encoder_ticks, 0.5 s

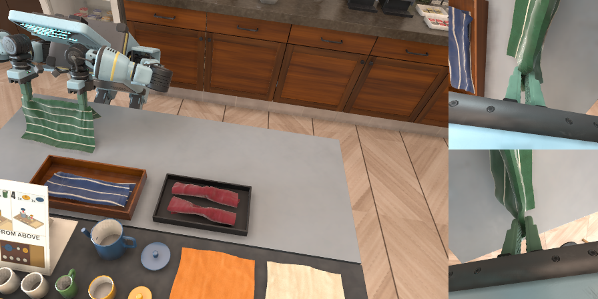R joints 156 30 -77 106 -79 105 -12, 509 -109 170, 29 -1 -96, 96 1 29, 9. L joints 157 32 -78 105 102 -104 -14, 514 124 170, 27 0 -96, -96 -1 -27, 8. Torso joints 160. Base. Camera 1417 747 1010, -68 -3 -73, -13 99 9
3826,2387,1174,3252,1154,3239,1909,9,3832,2412,1161,3246,3211,862,1892,8,160,0,0,2048

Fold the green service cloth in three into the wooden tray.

3856,2371,1186,3187,1107,3245,1855,5,3861,2392,1173,3183,3162,851,1840,7,161,0,0,2048
